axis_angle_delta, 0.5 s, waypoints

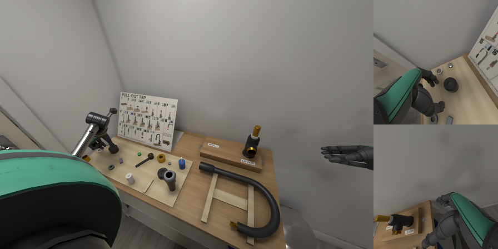R 624 -204 971, -8 86 -50, 91 -15 -40, 96, tips 15 -12 123, 21 106 124, 4 106 125, -13 107 122, -28 104 102. L 275 675 879, 13 -4 -99, 35 -93 9, 46, tips 15 -16 124, 24 -77 125, 7 -77 125, -10 -40 66, -21 -39 60. Base. Head 32 31. Camera 119 48 1340, 67 46 -59, 53 -84 -5

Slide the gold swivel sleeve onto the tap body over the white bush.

right position: 0.0 0.0 0.0; thumb: 0.0 0.0 0.0
left position: -8.9 10.0 -2.0; rotation: 0.01 0.23 0.97 33.2; gripper: 4.6; thumb: 0.0 0.0 0.0; middle: 0.0 0.0 0.0; little: 0.0 0.0 0.0
base: 0.0 0.0 0.0
